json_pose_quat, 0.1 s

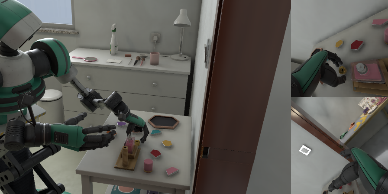R 583 -93 301, 10 99 -8, 99 -10 -5, 96, tips 15 -12 123, 21 106 124, 4 106 125, -13 107 122, -28 104 102. L 510 257 23, 0 0 -100, -70 -72 0, 36, tips 15 -21 125, 24 -72 126, 7 -72 125, -10 -40 66, -22 -39 60. Camera 1058 -648 708, -45 79 -41, 86 51 4
{"right": {"position": [0.583, -0.093, 0.301], "rotation": [0.470, -0.557, -0.477, -0.491], "gripper": 0.096, "thumb": [0.015, -0.012, 0.123], "index": [0.021, 0.106, 0.124], "middle": [0.004, 0.106, 0.125], "ring": [-0.013, 0.107, 0.122], "little": [-0.028, 0.104, 0.102]}, "left": {"position": [0.510, 0.257, 0.023], "rotation": [0.001, 0.927, -0.376, 0.000], "gripper": 0.036, "thumb": [0.015, -0.021, 0.125], "index": [0.024, -0.072, 0.126], "middle": [0.007, -0.072, 0.125], "ring": [-0.010, -0.040, 0.066], "little": [-0.022, -0.039, 0.060]}}

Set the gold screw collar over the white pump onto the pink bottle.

{"left": {"position": [0.511, 0.258, 0.015], "rotation": [0.001, 0.927, -0.376, 0.001], "thumb": [0.015, -0.022, 0.124], "index": [0.024, -0.071, 0.125], "ring": [-0.010, -0.040, 0.065], "little": [-0.021, -0.040, 0.059]}}
